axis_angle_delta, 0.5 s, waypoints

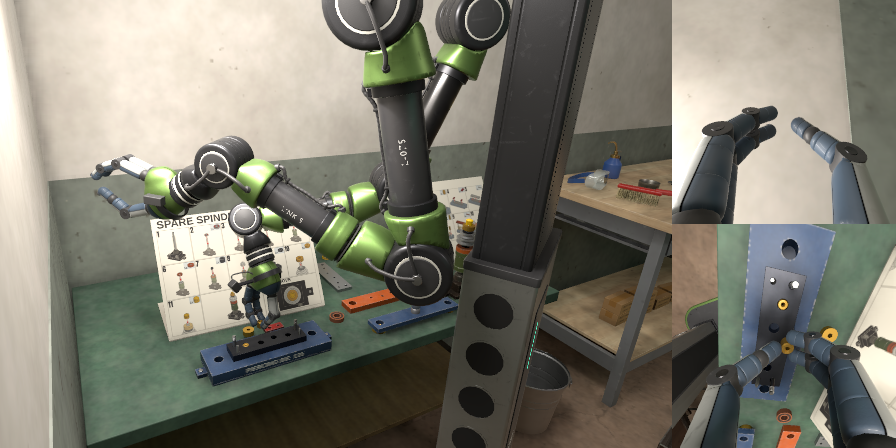R 380 105 873, 6 2 -100, 97 -22 6, 6, tips 0 -11 145, 12 11 146, -12 12 146. L 510 356 1236, 95 30 4, 4 1 -100, 15, tips 0 16 145, 12 -15 146, -12 -16 146. Base. Camera -227 832 1489, 47 -81 -37, -86 -51 4

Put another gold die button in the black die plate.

right position: -1.0 1.3 -2.0; rotation: -0.43 0.81 -0.40 3.6; gripper: 0.3; thumb: 0.0 0.1 -0.1; index: 0.0 -0.1 -0.1; middle: 0.0 -0.1 -0.1
left position: 0.0 0.0 0.0; rotation: 0.90 -0.38 0.19 0.1; gripper: 1.5; thumb: 0.0 0.0 0.0; index: 0.0 0.0 0.0; middle: 0.0 0.0 0.0
base: 0.0 0.0 0.0
